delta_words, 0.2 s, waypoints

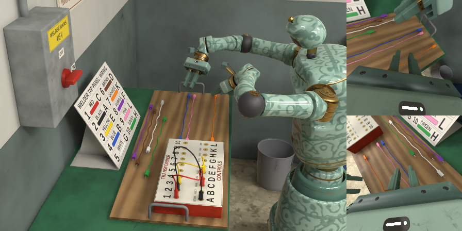R 77 842 1829, -41 69 -59, -83 -2 55, 22. L 195 844 1761, -54 63 55, 72 1 70, 22. Base. Camera 993, 0 48 88, 100 -1 0

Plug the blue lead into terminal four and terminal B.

R away 1 L away 1 B500500500
